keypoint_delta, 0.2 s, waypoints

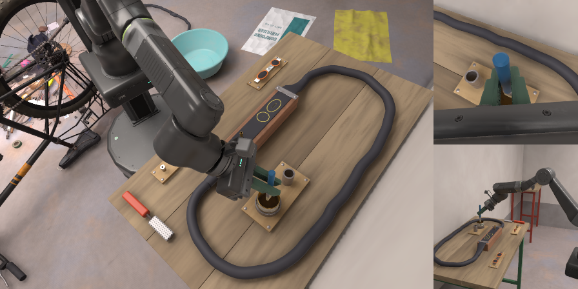R 61 538 226, 75 64 -15, -21 1 -98, 12. Camera 1462, -9 84 53, 99 11 0

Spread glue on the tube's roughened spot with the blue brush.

R501534502497501485502501508
